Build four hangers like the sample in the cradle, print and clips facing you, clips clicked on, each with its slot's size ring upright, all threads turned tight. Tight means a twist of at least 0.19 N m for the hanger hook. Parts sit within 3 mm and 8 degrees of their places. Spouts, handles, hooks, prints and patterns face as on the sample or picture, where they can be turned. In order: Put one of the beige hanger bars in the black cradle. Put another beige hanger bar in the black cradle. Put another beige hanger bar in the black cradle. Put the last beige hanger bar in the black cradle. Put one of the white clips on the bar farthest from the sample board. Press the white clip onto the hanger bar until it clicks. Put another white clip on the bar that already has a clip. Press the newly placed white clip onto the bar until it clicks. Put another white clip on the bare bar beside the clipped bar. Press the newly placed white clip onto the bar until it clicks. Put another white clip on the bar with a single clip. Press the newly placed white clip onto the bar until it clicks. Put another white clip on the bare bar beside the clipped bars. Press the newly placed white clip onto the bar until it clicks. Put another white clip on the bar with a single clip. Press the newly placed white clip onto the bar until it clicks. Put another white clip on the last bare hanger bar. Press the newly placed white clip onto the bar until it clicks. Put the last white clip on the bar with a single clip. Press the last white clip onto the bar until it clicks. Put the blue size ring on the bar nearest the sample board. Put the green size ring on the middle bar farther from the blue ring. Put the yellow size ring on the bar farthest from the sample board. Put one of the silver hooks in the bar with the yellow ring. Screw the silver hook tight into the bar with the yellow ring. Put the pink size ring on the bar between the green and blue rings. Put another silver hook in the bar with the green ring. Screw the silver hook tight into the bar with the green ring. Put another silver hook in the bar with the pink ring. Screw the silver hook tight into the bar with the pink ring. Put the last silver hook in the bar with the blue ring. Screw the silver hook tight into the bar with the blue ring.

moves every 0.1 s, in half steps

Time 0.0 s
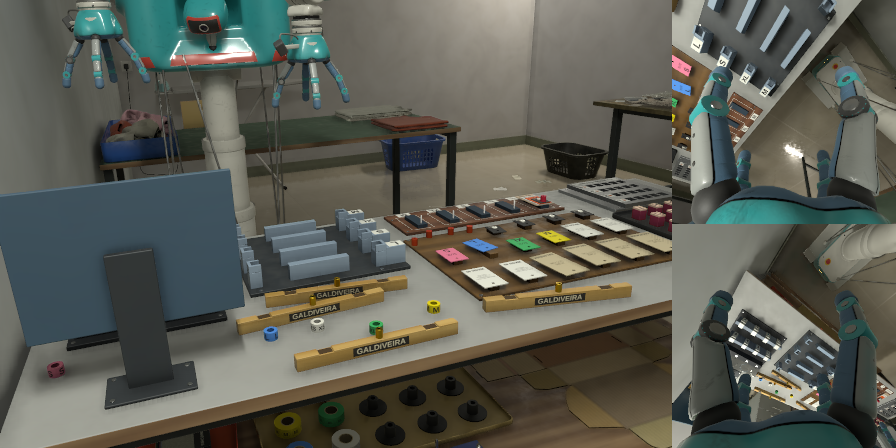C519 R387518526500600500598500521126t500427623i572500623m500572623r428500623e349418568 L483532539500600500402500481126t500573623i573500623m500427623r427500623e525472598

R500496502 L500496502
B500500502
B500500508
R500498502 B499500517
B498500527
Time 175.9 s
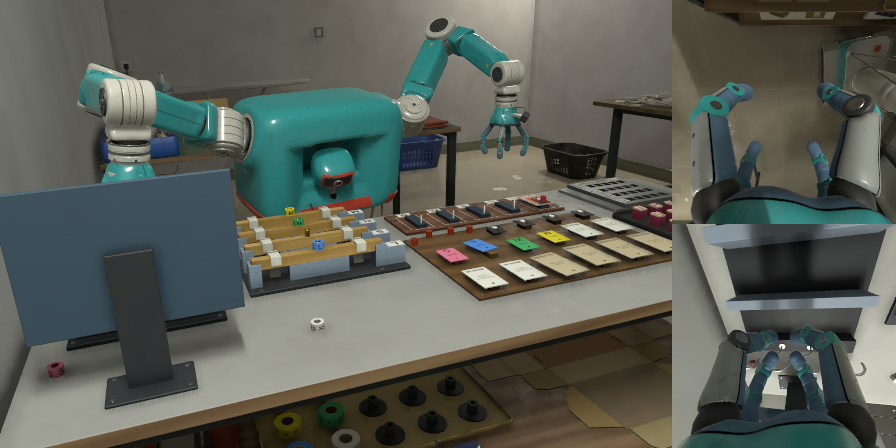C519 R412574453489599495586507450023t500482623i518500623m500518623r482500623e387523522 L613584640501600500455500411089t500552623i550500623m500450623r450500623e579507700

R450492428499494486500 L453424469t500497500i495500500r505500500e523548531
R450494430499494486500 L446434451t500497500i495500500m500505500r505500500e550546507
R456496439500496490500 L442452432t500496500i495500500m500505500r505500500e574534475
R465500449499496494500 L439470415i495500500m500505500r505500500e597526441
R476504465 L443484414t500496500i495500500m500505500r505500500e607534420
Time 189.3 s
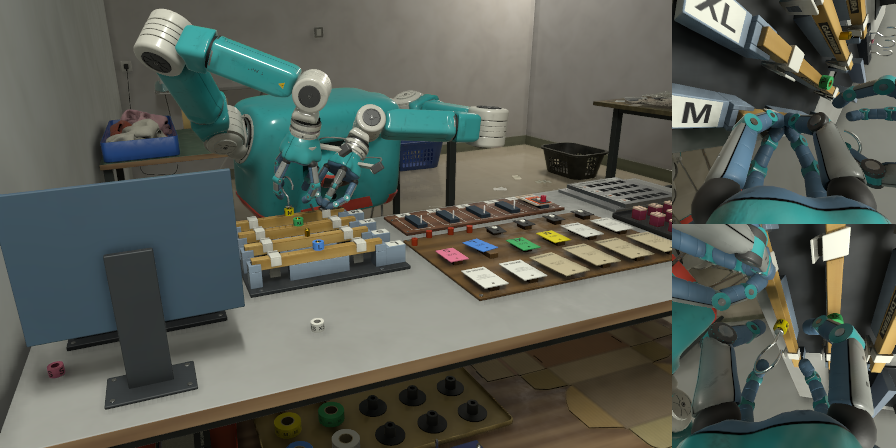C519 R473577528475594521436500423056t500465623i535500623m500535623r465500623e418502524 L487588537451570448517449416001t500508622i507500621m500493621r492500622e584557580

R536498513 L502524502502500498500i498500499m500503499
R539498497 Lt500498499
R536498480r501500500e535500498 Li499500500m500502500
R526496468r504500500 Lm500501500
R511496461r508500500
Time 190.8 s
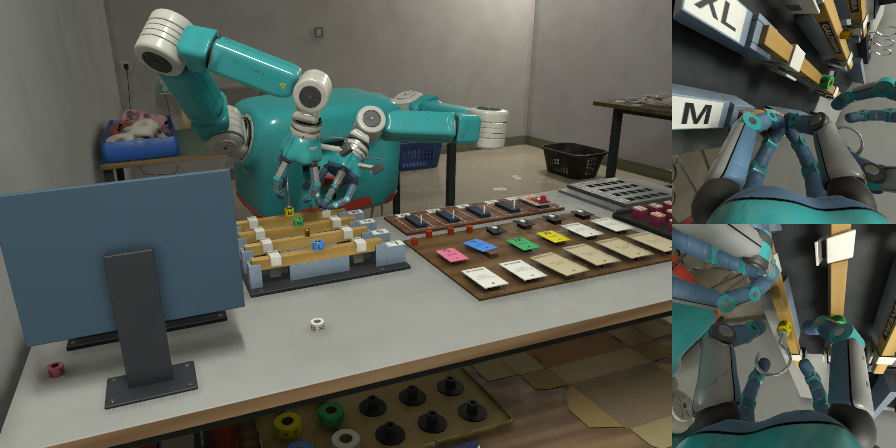C519 R473577529475594521436500423056t500465623i535500623m500535623r467500623e418501525 L487588537451570448517449416000t500508622i506500620m500494620r491500622e584558580

R540498503
R539498487r499500500
R533498476 Lm500497501
R519498465r503500499
R502498458r506500498 L502520502
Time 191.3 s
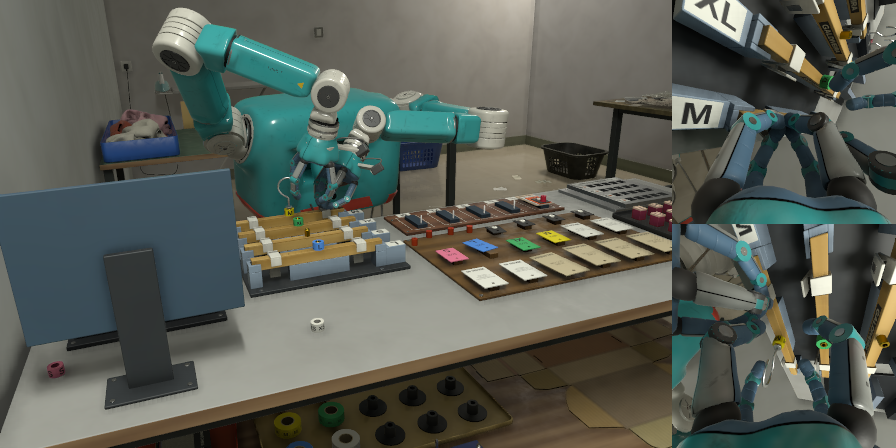C519 R481577525475594521436500423056t500465623i535500623m500535623r459500624e426502523 L487588537451570448517449416000t500508622i506500620m500494620r491500622e584558580

R483498460r508500498 Lt500499499
R469498470r509500498 Lr503500499
R460498486r507500499
R458500506 Lt500498499m500498501
R467500522r499500501e468492510
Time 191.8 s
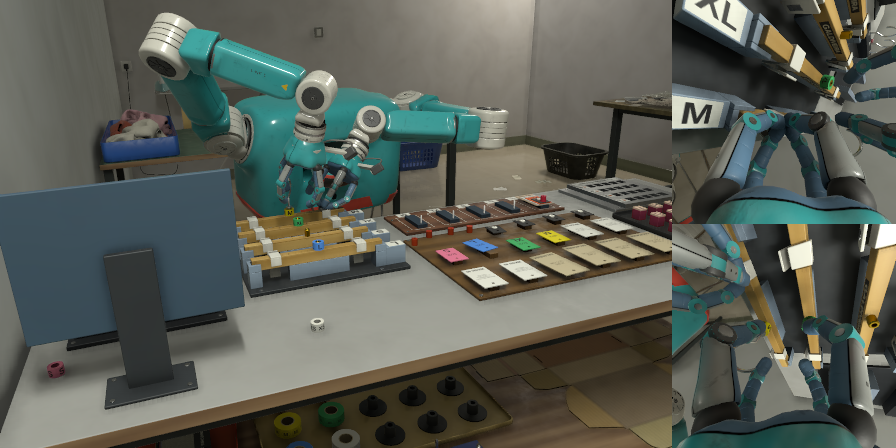C519 R475577520475594522435500424056t500465623i535500623m500535623r471500622e419504522 L487588537451570448517449416001t500508622i506500620m500494619r491500622e584558580

R477500534r496500501e479488512
R495500540r495500502
R513500539r494500502 Lr503500498
R523498527r495500501
R526492515t500504500i495500500m500496500r503500500
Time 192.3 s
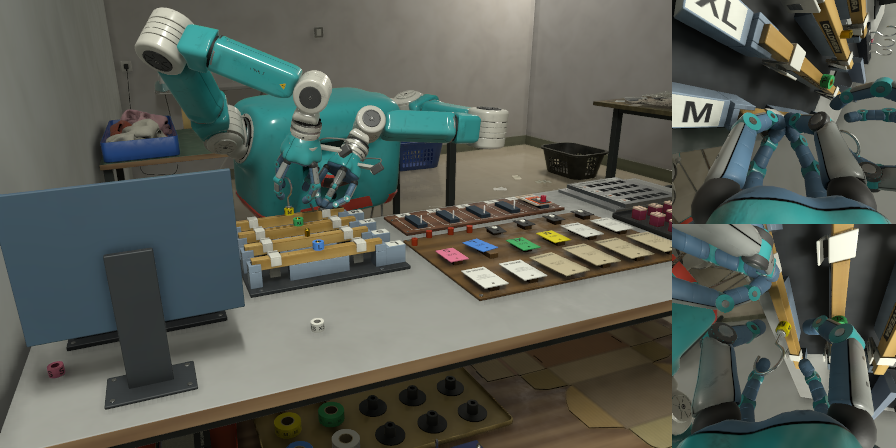C519 R472577528475594521436500423056t500465623i535500623m500535623r467500623e418501524 L487588537451570448517449416001t500508622i505500619m500493619r492500622e584558580

R515468505t500512500i488500500m500488500r512500500
R506446499500494498500t500512500i488500500m500488500r501500500 L502518500
R500454500505462495500r500500499 L502506500
R498474502510426492500t500500499i497500498m500498498r507500497e496502497 L502492502r504500499e500484500
R495490503510406490500t500508497i487500495m500488495r521500494e495508493 L507474507
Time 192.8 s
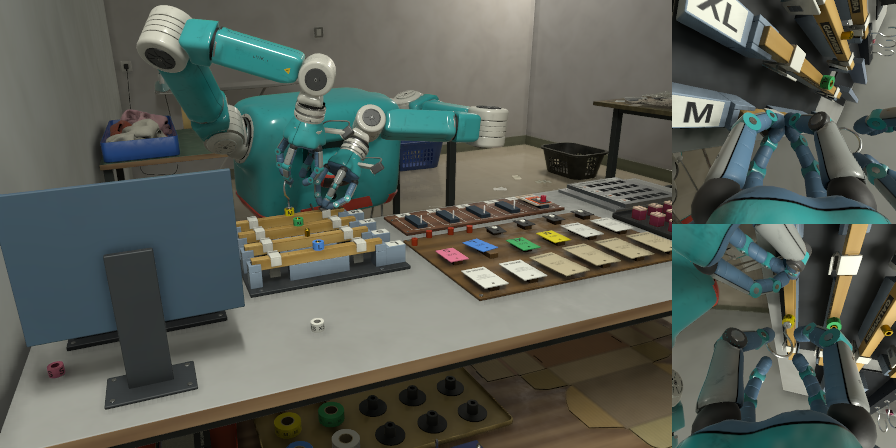C519 R474570529473595517459505409033t500477623i523500623m500523623r472500623e418500525 L487588537452571449516450415003t500508622i507500621m500492620r492500622e584556580

R493492505510402488500t500513494i481500491m500482491r526500490e489510492 L513462517
R493494507512402488500t500502501i499500502m500499502r501500502e485512491 L521468528
R493494505512402488500t500498502i503500503m500503503r496500503e481514490 L529482532
R491494504510402488500t500502500i497500500m500498500r501500500 L525492527m500502499
R491494504510402488500t500498501i505500502m500504502r496500502 L517494519
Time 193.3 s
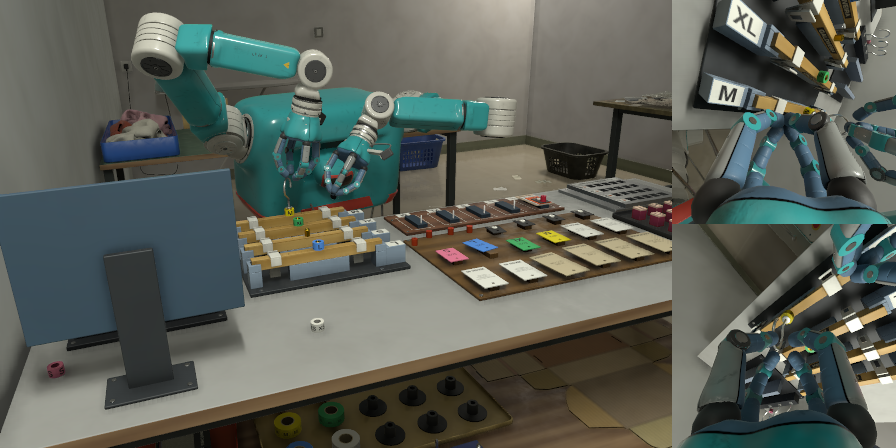C519 R472568530475597502548515413019t500483622i515500621m500515621r485500621e414504523 L493582543452571448517450415004t500508622i508500621m500491621r493500622e590552583

R491494504512402488500i505500502e471518493 L506496511
R493494503512402488500t500496502e468516496 L501498504
R493494503510402488500r497500501
R491494504510402488500
R491492504512400488500 Lt500497499
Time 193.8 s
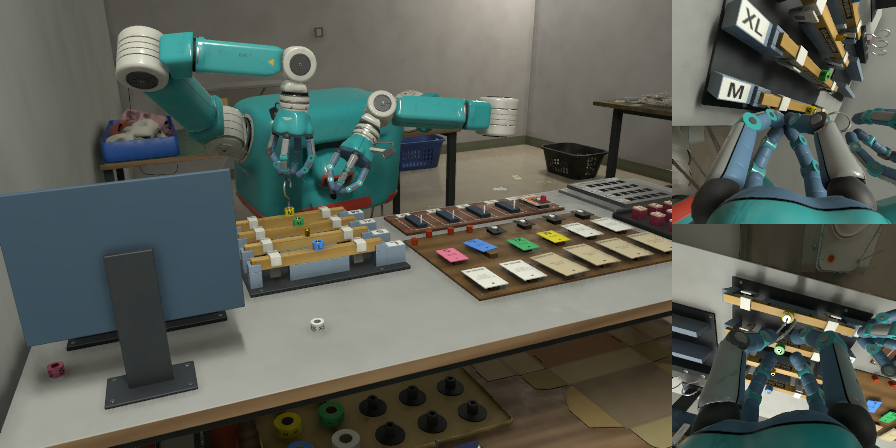C519 R471567530488599496598511486025t500481623i519500623m500519623r481500623e405509521 L494581544452571449517450415004t500508622i508500621m500491621r493500622e591552584

R491494502512402488500e462524499 Lm500503499
R491494502510402488500e463522501 Lm500503500
R491494502510408490500e467520500 Li498500499
R495494503505442493500e482514499
hold
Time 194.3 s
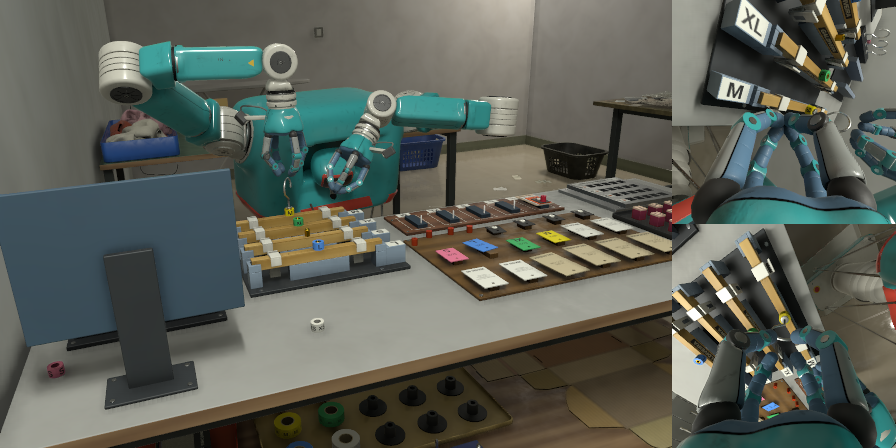C519 R469566531500600500579500561026t500480623i519500623m500519623r480500623e397515521 L494581544452571449517450415003t500508622i508500621m500492622r492500622e591552584

R500498502500496500500
hold
Lt500497499
hold
Lr503500498
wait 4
R500502502500502500500
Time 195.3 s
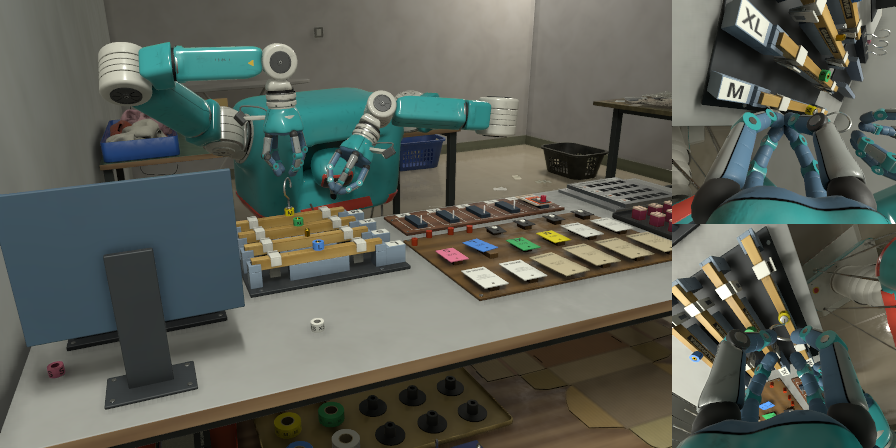C519 R469566531500600500578500562026t500480623i519500623m500519623r480500623e397515521 L494581544452571449517450415003t500508622i508500621m500492622r492500622e591552584

R500528502500510500500
R498550502500522500500
R498540502500536500500
R500512500500548500500
R500498502500564500500
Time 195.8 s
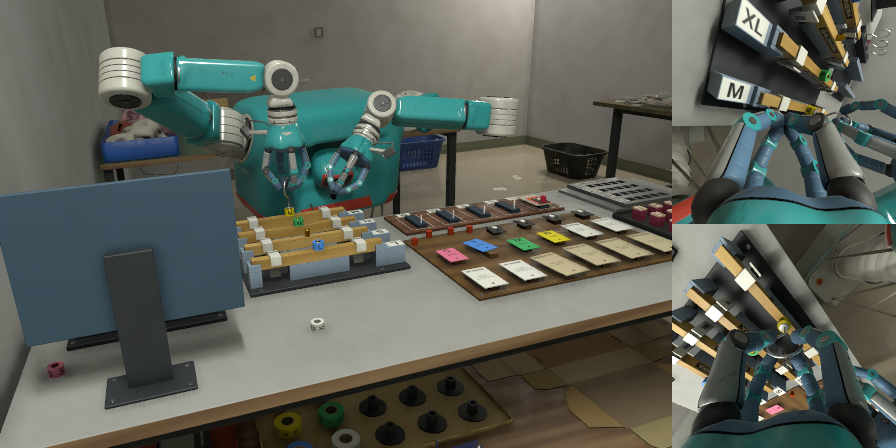C519 R469574531500600501594500535026t500480623i519500623m500519623r480500623e397517520 L494581544452571449517450415003t500508622i508500621m500492622r492500622e591552584

R500496502500576500500e499488508
R498498502500570500500
R500498502500556500500
R500498502500532500500
R500496500500512500500
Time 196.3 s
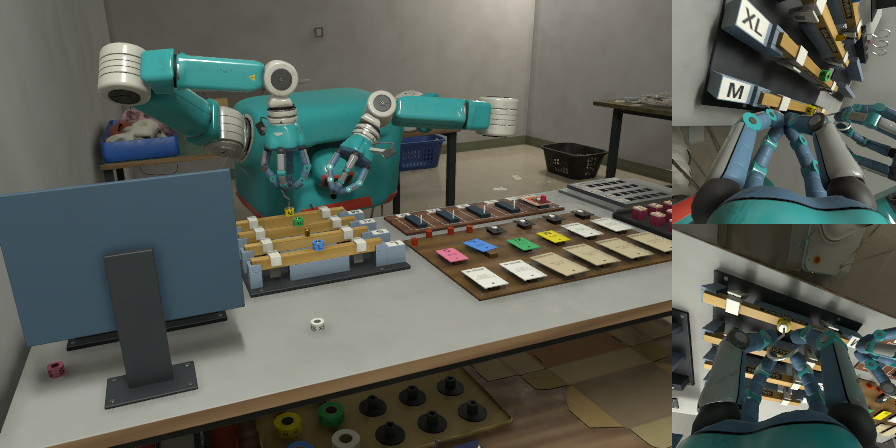C519 R469574531500600501599500488026t500480623i519500623m500519623r480500623e397515521 L494581544452571449517450415003t500508622i508500621m500492622r492500622e591552584

hold
R500498502i501500500
hold
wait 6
R500502502500502500500t500505500i495500500m500495500r505500500
R500508502500504500500
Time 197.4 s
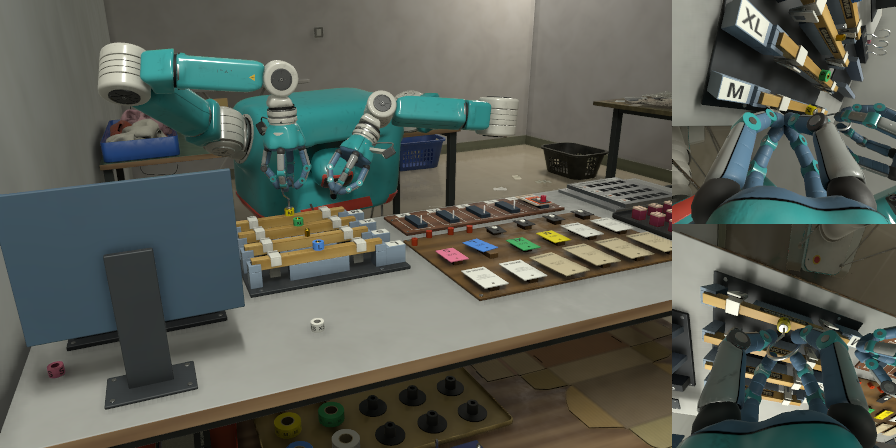C519 R469574531500600501599500487024t500481623i519500623m500519623r481500623e397515521 L494581544452571449517450415003t500508622i508500621m500492622r492500622e591552584

R500506500500508500500t500505500i495500500m500495500r505500500
R500502500500512500500t500503499i496500498m500496498r505500498
R500498500500516500500t500507497i489500495m500490495r511500495
R500498502498518500500t500501500i498500500m500500501r502500500
Rt500498501m500502502
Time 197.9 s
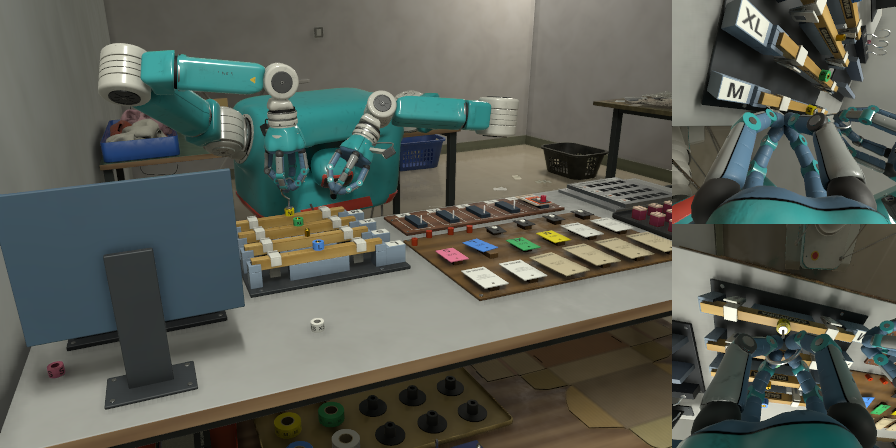C519 R469576531500600500597500476007t500489622i511500621m500510621r489500622e397515521 L494582544452571449517450415003t500508622i508500621m500492622r492500622e591552584

R500498502500504500500i503500503
Rr499500501
Rr499500501
hold
Rr499500500
hold
R500498502500504500500i502500500
R500498502500522500500e499492504
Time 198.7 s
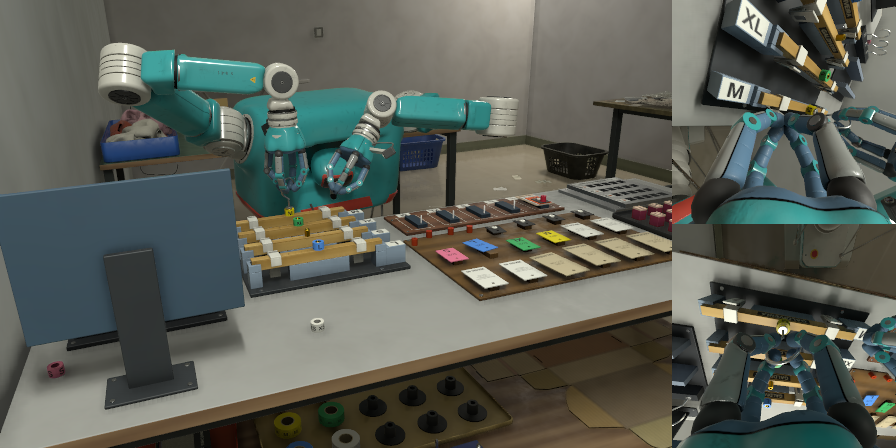C519 R469575531500600501596500473014t500486623i513500624m500513623r486500623e397515521 L494582544452571449517450415003t500508622i508500621m500492622r492500622e591552584

R498498500500536500500
R500498502500528500500
R500498502500512500500
hold
hold
hold
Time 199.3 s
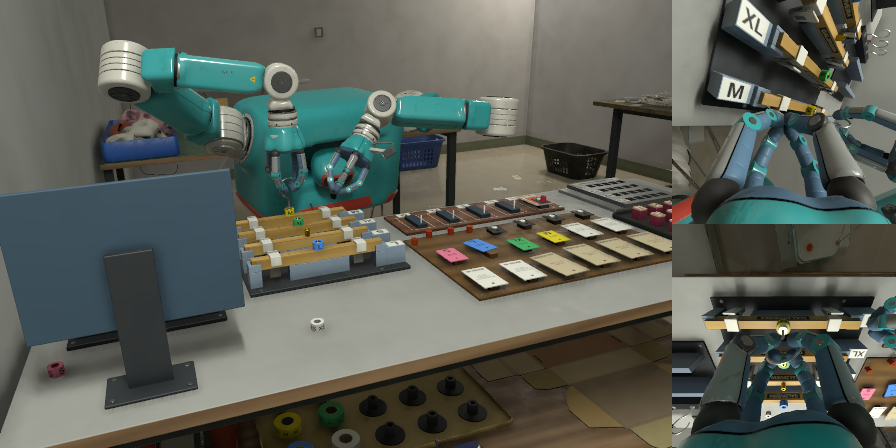C519 R469575531500600501590500456014t500486623i514500623m500513623r486500623e397514521 L494582544452571449517450415003t500508622i508500621m500492622r492500622e591552584

hold
hold
R500498500500522500500
R500498500500540500500
R500498502500530500500
hold
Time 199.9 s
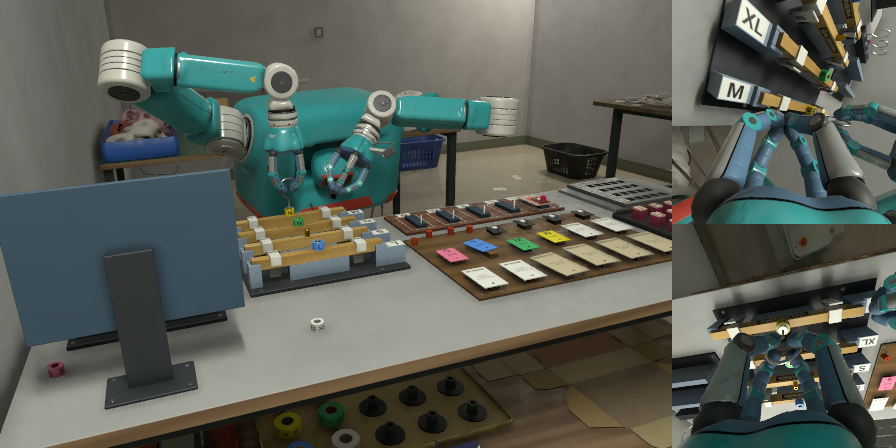C519 R469575531500600501580500440014t500486623i514500623m500513623r486500623e397514522 L494581544452571449517450415003t500508622i508500621m500492622r492500622e591552584

hold
Ri501500500
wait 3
R498498500500534500500
R500498500500562500500e500488508
R500498502500546500500i501500501r500500499
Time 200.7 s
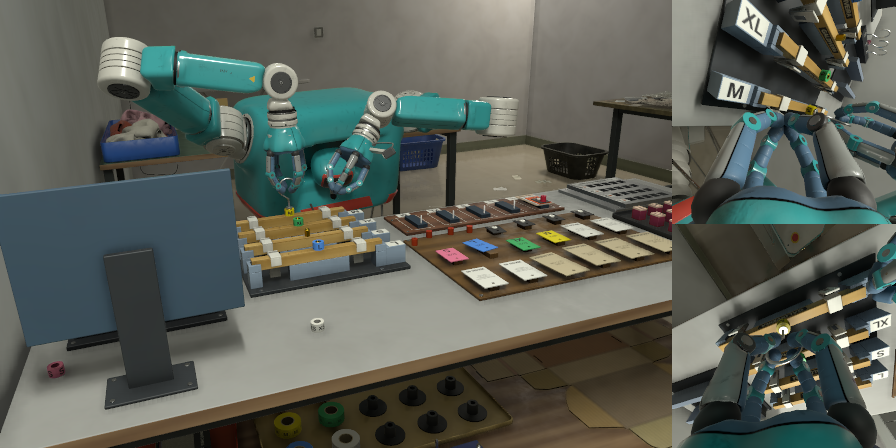C519 R469576530500600501561501421014t500486623i514500623m500513623r486500623e397513522 L494582544452571449517450415003t500508622i508500621m500492622r492500622e591552584

hold
hold
Rr500500501
hold
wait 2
R500498500500534500500r499500500
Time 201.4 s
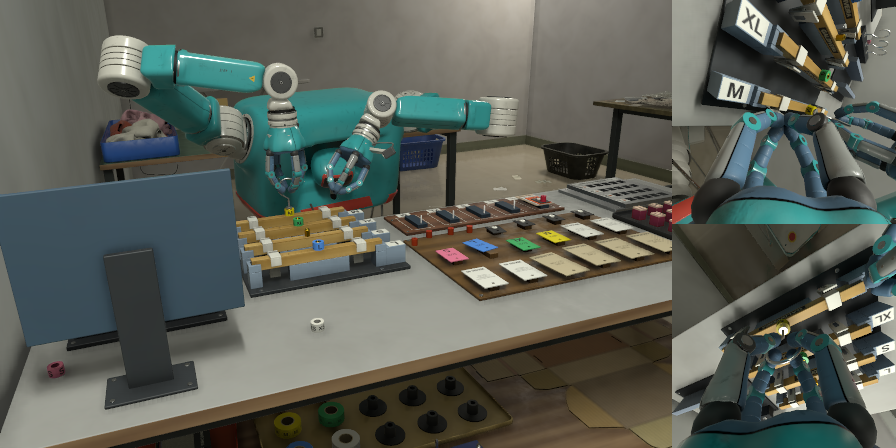C519 R469576531500600501557501418014t500486623i514500623m500513623r487500623e397512523 L494581544452571449517450415003t500508622i508500621m500492622r492500622e591552584

R500498502500562500500
R500498502500548500500
hold
hold
hold
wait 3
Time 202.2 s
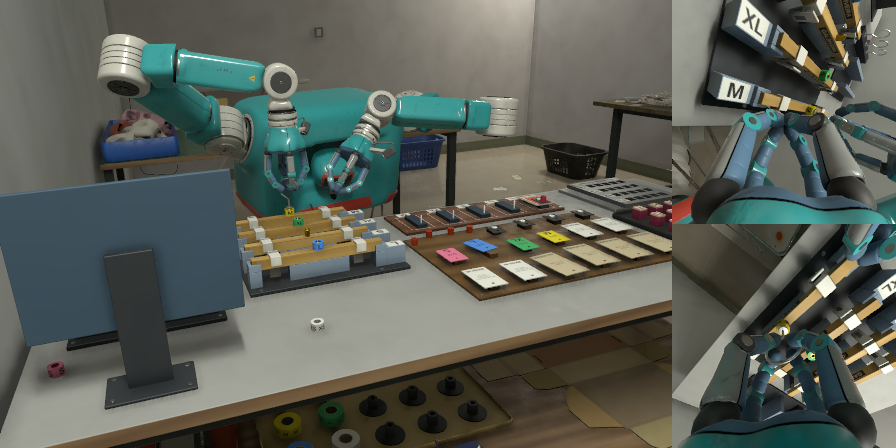C519 R469576531500600501532501405014t500486623i514500623m500513623r486500623e397512523 L494581544452571449517450415003t500508622i508500621m500492622r492500622e591552584

R500498502500534500500
R500498502500560502500
R498498502500546502500i500500499
hold
hold
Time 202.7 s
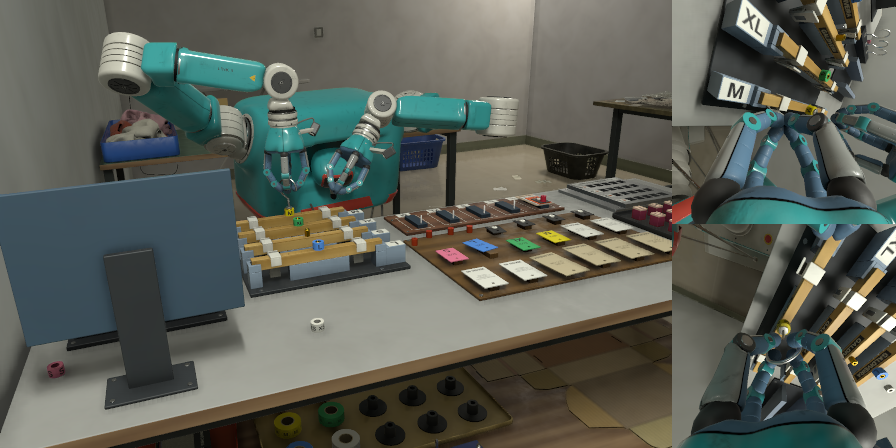C519 R469576531499600501503501400014t500486623i514500623m500513623r486500623e397511524 L494582544452571449517450415003t500508622i508500621m500492622r492500622e591552584

Ri500500501
hold
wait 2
R500498500500534500500i501500500r500500501e501490506
R500498500500562500500
R500496502500548500500
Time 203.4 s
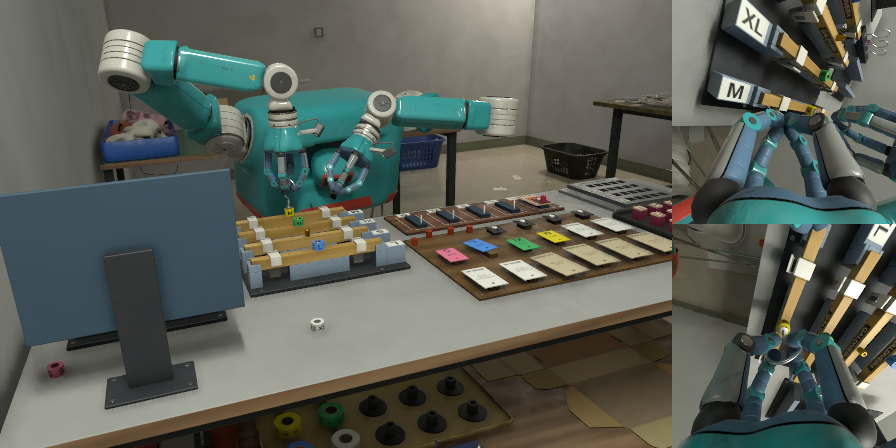C519 R469576531500600501481501402014t500486623i514500623m500513623r486500624e398509525 L494581544452571449517450415003t500508622i508500621m500492622r492500622e591552584

R500498502
hold
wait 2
Rr500500499
hold
R500498502498506500500
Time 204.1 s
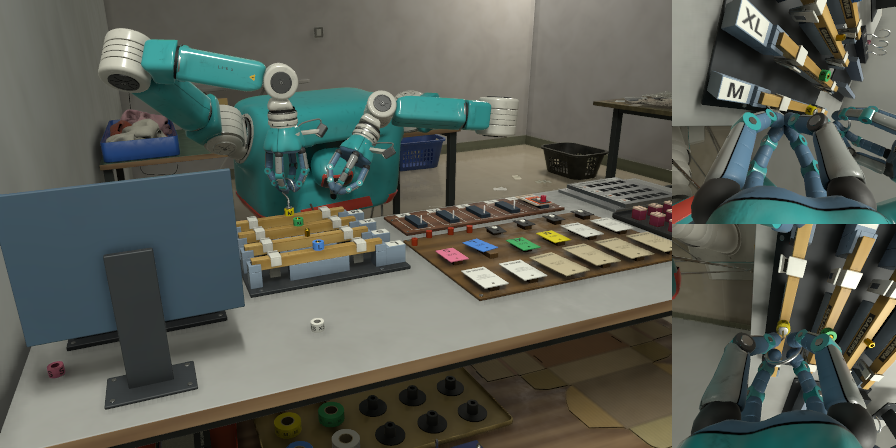C519 R469576531500600501474501403014t500486623i514500623m500513623r486500623e398509525 L494582544452571449517450415003t500508622i508500621m500492622r492500622e591552584

R500498502500534500500
R500498502500556500500
R500498500500544500500
hold
hold
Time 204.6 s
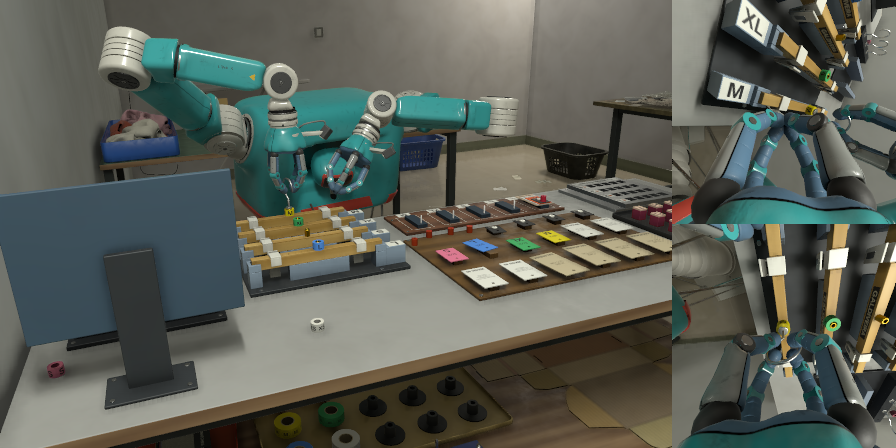C519 R469576531500600500447500415014t500486623i514500623m500513623r486500623e398508525 L494581544452571449517450415003t500508622i508500621m500492622r492500622e591552584

hold
hold
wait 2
R500498502500534500500
R500498502500562500500e500488508
R500496502500546500500
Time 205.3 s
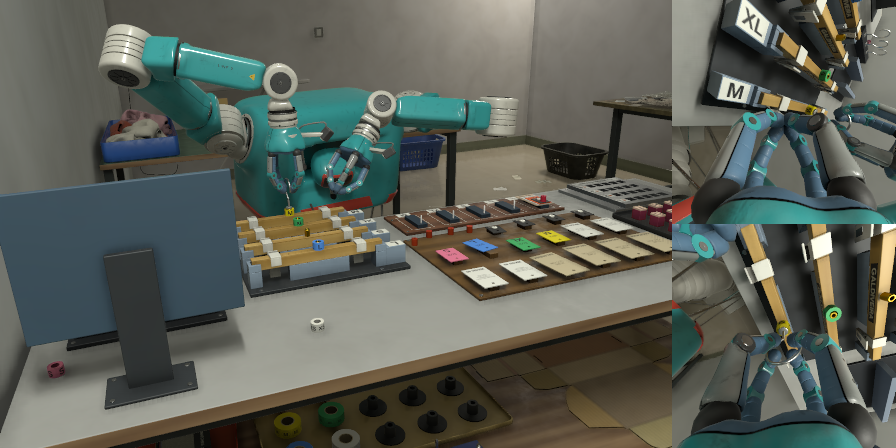C519 R469576531500600500426500432014t500486623i514500623m500513623r486500623e398507526 L494581544452571449517450415003t500508622i508500621m500492622r492500622e591552584

hold
Ri501500501
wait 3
Rr500500501
R500498502500504500500i501500500
R500498502500532500500
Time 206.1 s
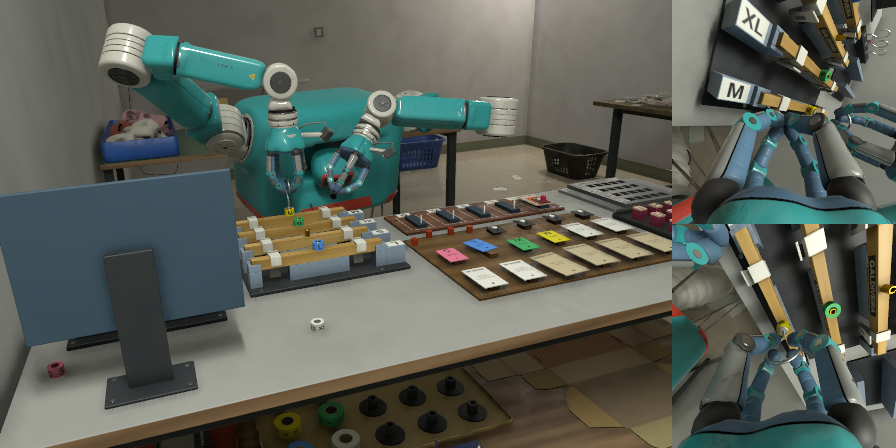C519 R469576531500600501424500435014t500486623i514500624m500513623r486500624e398507526 L494582544452571449517450415003t500508622i508500621m500492622r492500622e591552584

R500498502500558500500
R500498502500548500500
Rr500500499
Ri500500499
Ri499500500
hold
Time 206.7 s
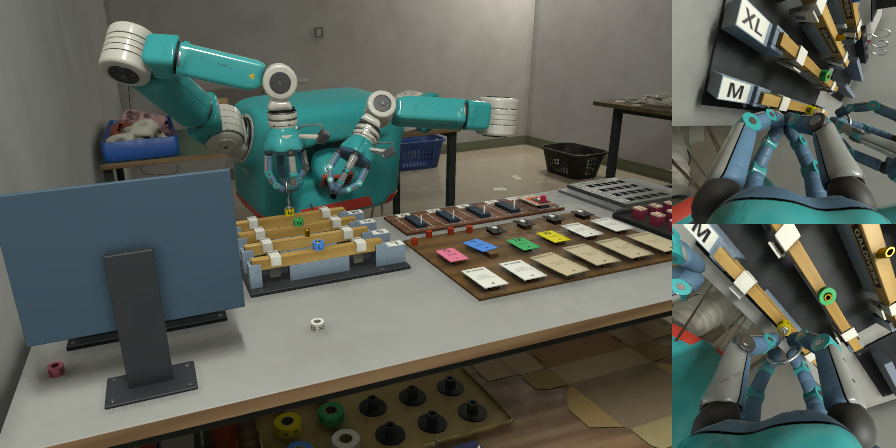C519 R469576531500600501409500459014t500486623i513500623m500513623r486500623e398506527 L494582544452571449517450415003t500508622i508500621m500492622r492500622e591552584

hold
hold
R500498502500472500500t500499500i502500500m500502500r498500500
R500496502500448500500t500494500i507500500m500506500r493500500
R500494502500452500500m500506500r492500500e500502500
R498488500498468500500t500496500r495500500
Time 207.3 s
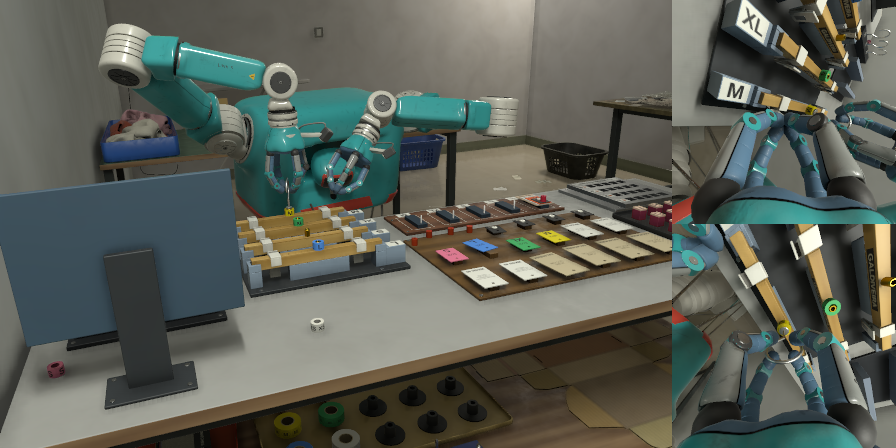C519 R469575531500600501423500437023t500481623i518500623m500517623r482500623e398507526 L494582544452571449517450415003t500508622i508500621m500492622r492500622e591552584

R500460502498482500500i502500500r499500500
R500440502500486500500
R500454502500456500500
R498480502500420500500
R498496500500402500500e500510492
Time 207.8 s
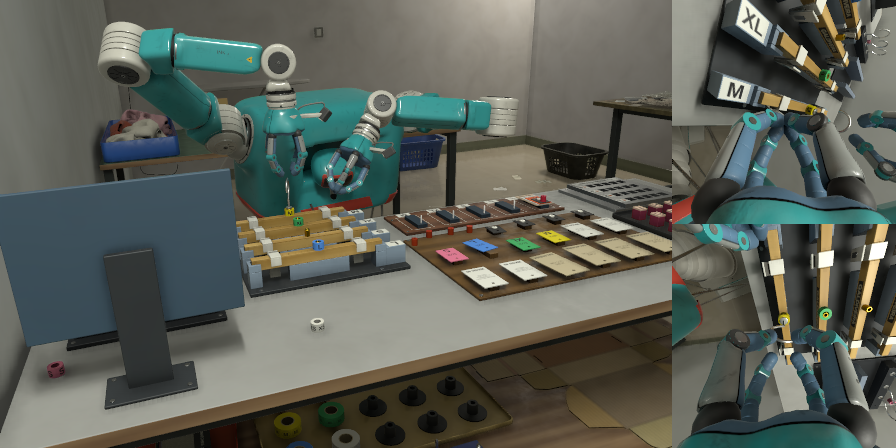C519 R469566531500600500452500412026t500480623i520500623m500519623r480500623e396507527 L494581544452571449517450415003t500508622i508500621m500492622r492500622e591552584

R500498500500400500500
R500498502500400500500
R498498502500400500500
R500498500500400500500e500510492
R500498502498400500500
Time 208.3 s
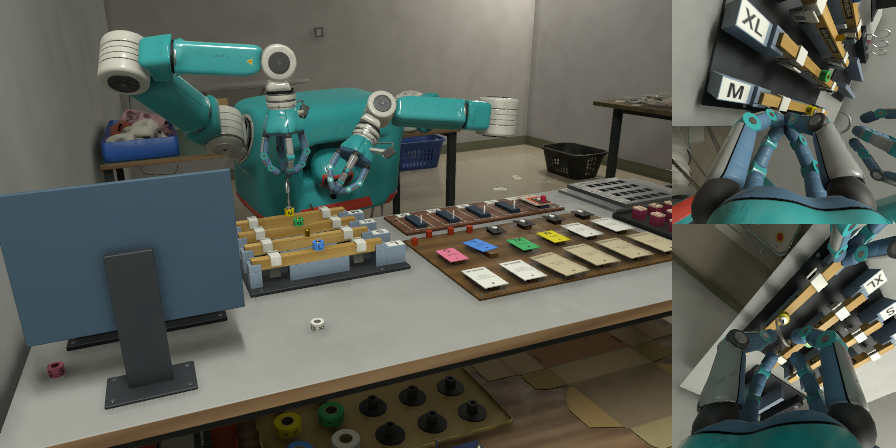C519 R469567530500600501541501409026t500480623i520500623m500520623r480500623e397510525 L494582544452571449517450415003t500508622i508500621m500492622r492500622e591552584

R500496502498400498500
R498498502500398500500
R500498502500398500500e501508492
R502498502500400500500
R500498502500400500500
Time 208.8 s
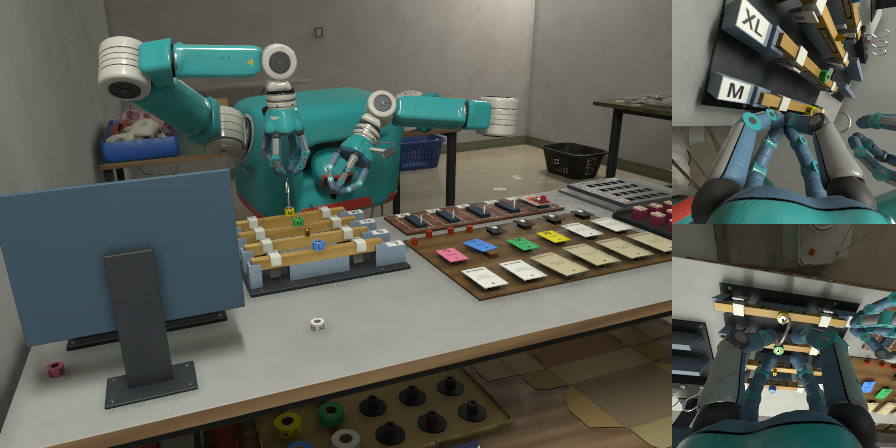C519 R469566531500600500598500478026t500480623i520500623m500520623r480500623e397513523 L494581544452571449517450415003t500508622i508500621m500492622r492500622e591552584

R498498500500400500500
R500496500500398500500e501508494
R500502502500402500500
R499528504500424500500
R498552502500452500500t500504500i496500500m500496500r503500500
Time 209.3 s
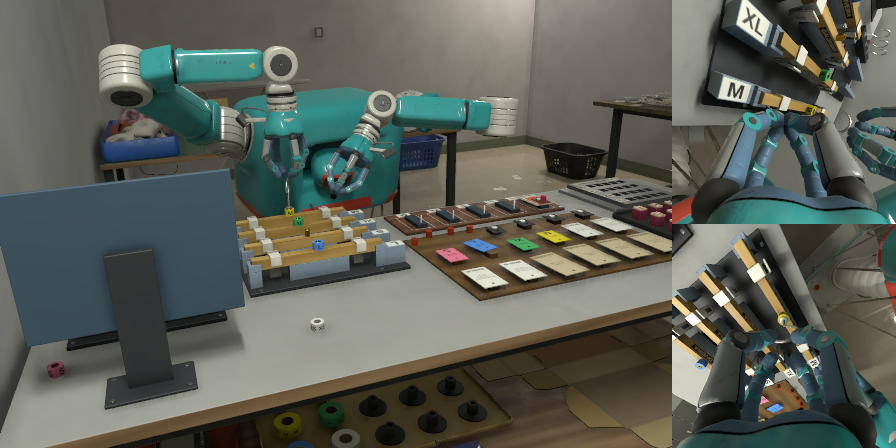C519 R469569531500600501581500559026t500480623i520500623m500520623r480500623e397517520 L494581544452571449517450415003t500508622i508500621m500492622r492500622e591552584

R498542502500484500500t500505500i495500500m500495500r504500500
R500520502498508498500t500505500i495500500m500495500r504500500
R500504502498524500500t500501500i499500500m500499500r501500500
R500500502500530500500t500504498i493500497m500493497r506500498
R500498500500534500500t500501500i499500500m500499500r502500500
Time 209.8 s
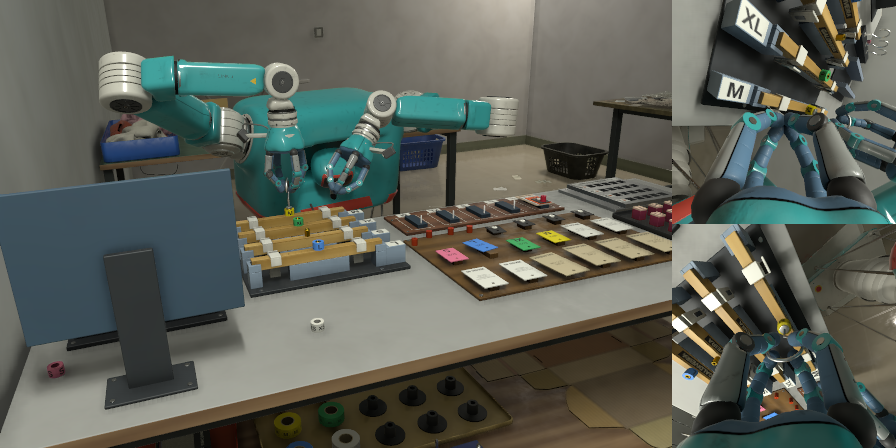C519 R469575531500600500584500554015t500486623i514500623m500514623r485500622e397519519 L494581544452571449517450415003t500508622i508500621m500492622r492500622e591552584

R500498502500536500500t500504499i494500498m500494498r505500498
R498498502500552500500t500508496i489500494m500489494r511500494e499490506
R500498502500564500500t500499501i502500501m500502501r499500501
R500496502500546500500
R500498502m500506503r495500504 L500498502
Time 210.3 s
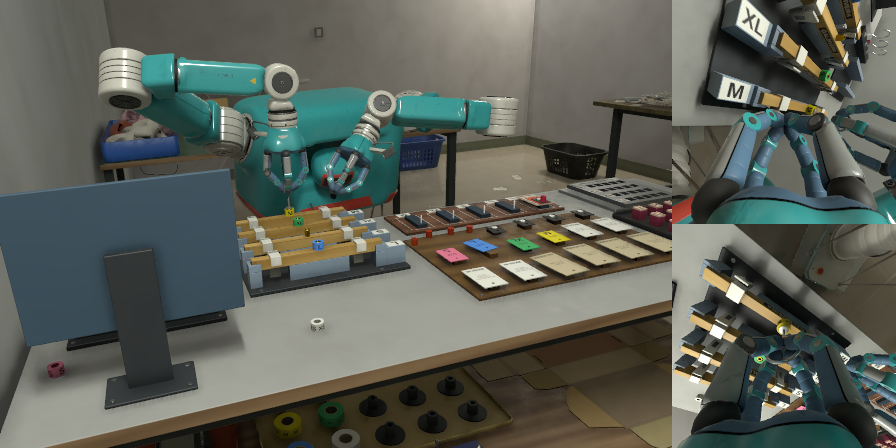C519 R469576531500600500599500514010t500488623i511500622m500511622r488500622e397517520 L494581544452571449517450415003t500508622i508500621m500492622r492500622e591552584

R500498500500504500500i504500502r496500503
Rr497500502
R500498502
Ri503500501
hold
Rr499500500
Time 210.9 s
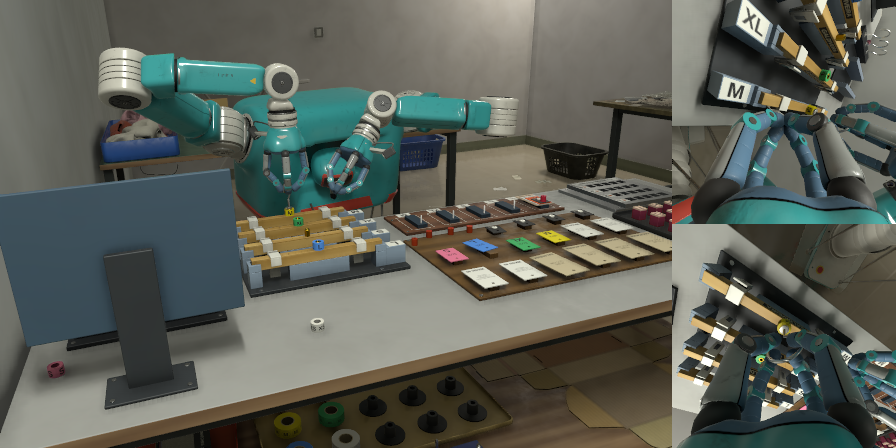C519 R469576531500600500599500513014t500486623i514500623m500513623r486500624e397517519 L494582544452571449517450415003t500508622i508500621m500492622r492500622e591552584

R500498502500502500500
R500498502500512500500
R500498502500520500500r499500500
R500498502500516500500
hold
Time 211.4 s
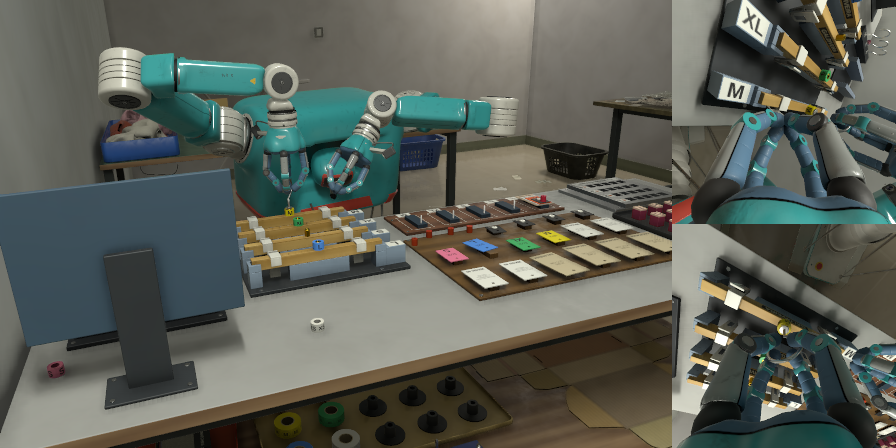C519 R469576531500600501600500503014t500486624i514500623m500513623r486500624e397517520 L494582544452571449517450415003t500508622i508500621m500492622r492500622e591552584

Rr499500500
hold
Rr499500499
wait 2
R502498500500512500500
R502498500500522500500r500500501
R500496502500516500500
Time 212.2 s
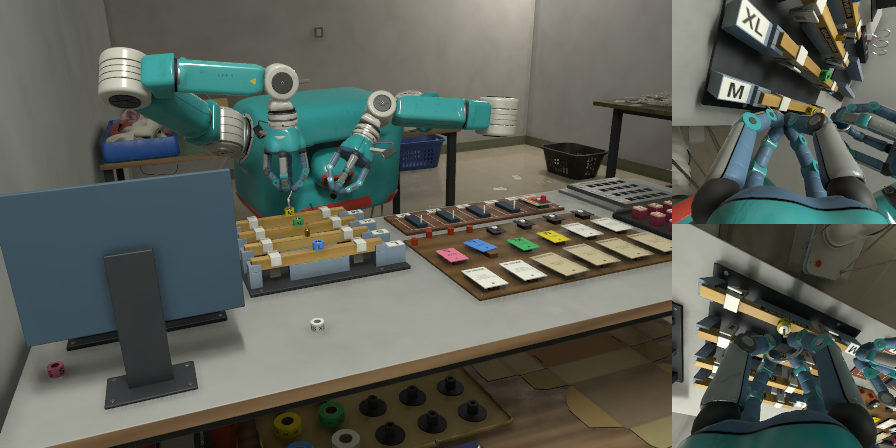C519 R469576530500600501600500494014t500486624i514500623m500513623r485500623e397517520 L494582544452571449517450415003t500508622i508500621m500492622r492500622e591552584

hold
R500498502r501500500
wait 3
Ri501500500
R500498502498502500500
R500498502498512500500
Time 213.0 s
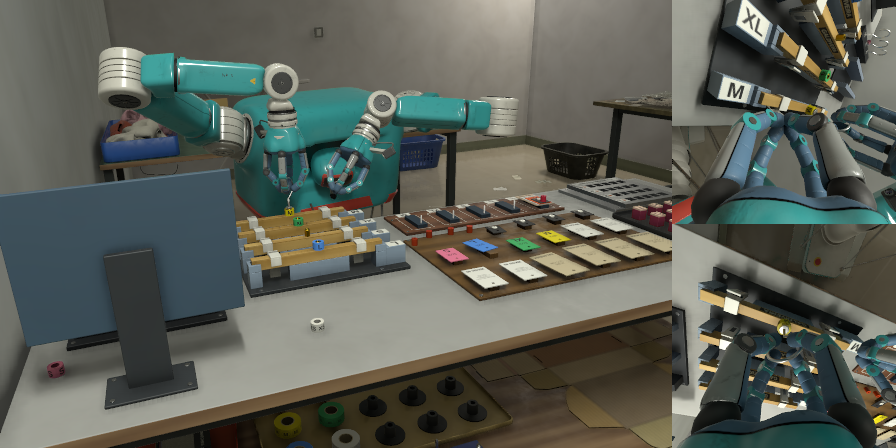C519 R469576531500600500600500492014t500486624i514500623m500513623r486500623e397517520 L494582544452571449517450415003t500508622i508500621m500492622r492500622e591552584

R500496502500520500500
R500498502500516500500
Ri502500501
hold
hold
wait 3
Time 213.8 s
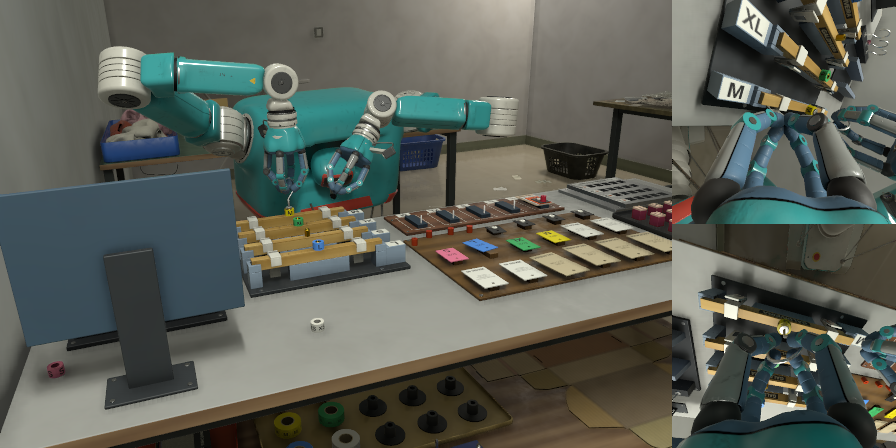C519 R469576531500600500598500482014t500486624i514500623m500513623r486500623e397517520 L494582544452571449517450415003t500508622i508500621m500492622r492500622e591552584

R502496502500512500500
R502496502500522500500r501500500
R500498500500518500500e499494504
R500498500i502500501
hold
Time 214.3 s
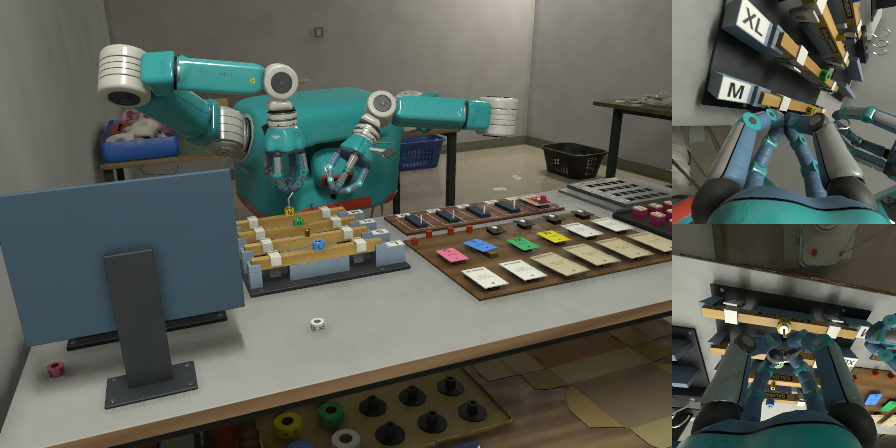C519 R469576530500600500596500471014t500486624i514500623m500513623r486500623e397516521 L494582544452571449517450415003t500508622i508500621m500492622r492500622e591552584

hold
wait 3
R500498502500512500500
R500498502500522500500
R500498502500516500500
hold
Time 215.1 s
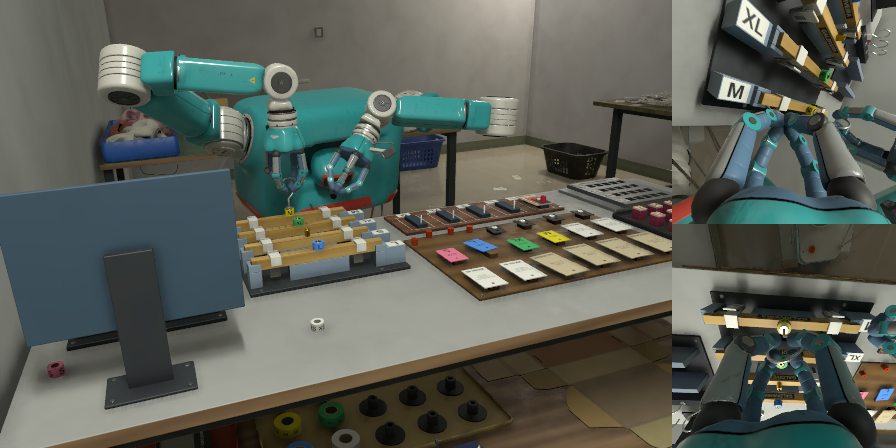C519 R469576531500600500592500462014t500486624i514500623m500513623r486500623e397516521 L494581544452571449517450415003t500508622i508500621m500492622r492500622e591552584

Rr500500499
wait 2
Rr500500501
hold
R502498502500502500500
R502498502500512500500
R500498502500522500500
Ri502500501r500500499
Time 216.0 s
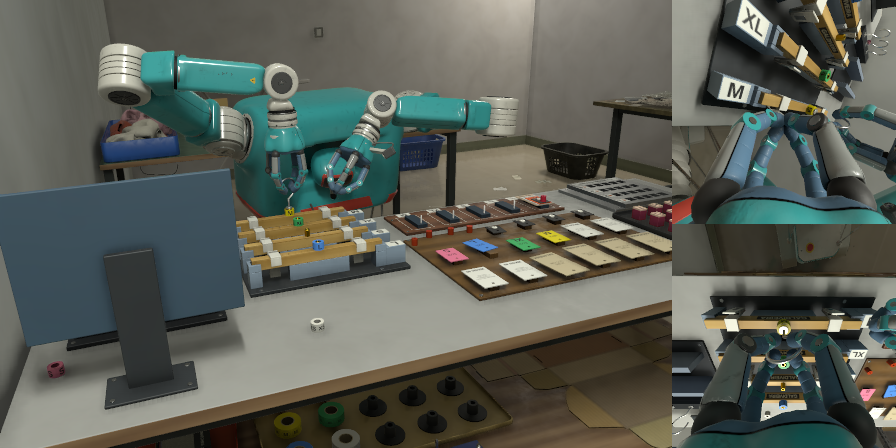C519 R469576531500600501589500454014t500486624i513500623m500513623r486500624e397515521 L494582544452571449517450415003t500508622i508500621m500492622r492500622e591552584

R500498502500506500500
hold
hold
Rr501500500
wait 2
R502496500500522500500
